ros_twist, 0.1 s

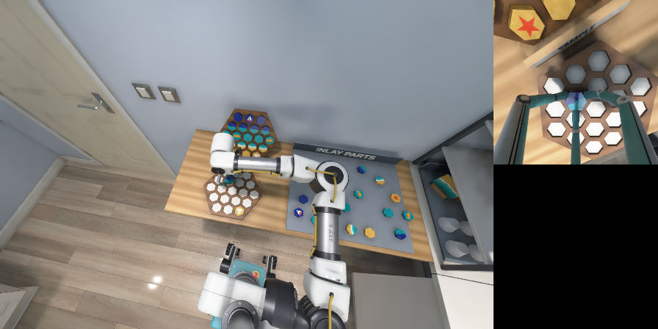R 468 197 31, -1 1 -100, -82 -57 1, 35, tips 0 -23 199, 21 12 199, -21 12 199. Base. Camera 134 15 876, 46 12 -88, 26 -97 0

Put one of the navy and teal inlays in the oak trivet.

twist: {linear: {x: 0.004, y: -0.002, z: -0.006}, angular: {x: 0.00, y: 0.00, z: 0.00}}
gripper: {position: 0.022}
thumb: {thumb_x: 0.000, thumb_y: -0.040, thumb_z: 0.006}
index: {index_x: 0.055, index_y: 0.025, index_z: 0.015}
middle: {middle_x: -0.055, middle_y: 0.026, middle_z: 0.015}
cmd_vel: {linear: {x: 0.000, y: 0.000}, angular: {z: 0.00}}
